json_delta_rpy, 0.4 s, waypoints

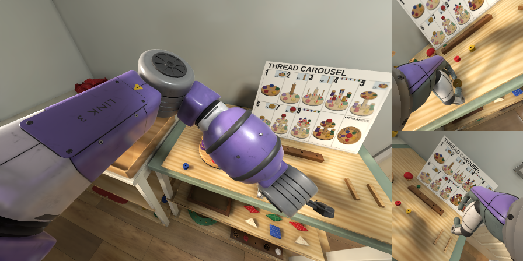R 534 -345 231, 0 0 -100, 99 17 0, 12, tips 17 28 106, 18 66 108, 6 43 74, -10 40 66. L 443 -104 5, 0 0 -100, -100 0 0, 13, tips 17 -27 106, 17 -67 107, 6 -43 75, -10 -40 66. Base. Head 20 43. Camera 190 28 436, 69 24 -68, 33 -94 0

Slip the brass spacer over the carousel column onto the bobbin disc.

{"right": {"position": {"x": 0.1, "y": 0.2, "z": -0.4}, "thumb": {"thumb_x": -0.1, "thumb_y": -0.2, "thumb_z": 0.0}, "index": {"index_x": -0.8, "index_y": 0.1, "index_z": -0.1}, "middle": {"middle_x": 0.0, "middle_y": 0.1, "middle_z": 0.2}, "ring": {"ring_x": 0.0, "ring_y": 0.0, "ring_z": 0.1}}, "left": {"position": {"x": 0.0, "y": 0.0, "z": -0.1}, "grip": 0.09, "thumb": {"thumb_x": 0.0, "thumb_y": -1.6, "thumb_z": 0.1}, "index": {"index_x": 0.1, "index_y": 5.2, "index_z": 0.1}, "middle": {"middle_x": 0.7, "middle_y": 0.0, "middle_z": -0.4}, "ring": {"ring_x": 0.0, "ring_y": 0.1, "ring_z": -0.7}}, "base": {"forward": 0.0, "left": -0.2, "turn_left": 0.0}}
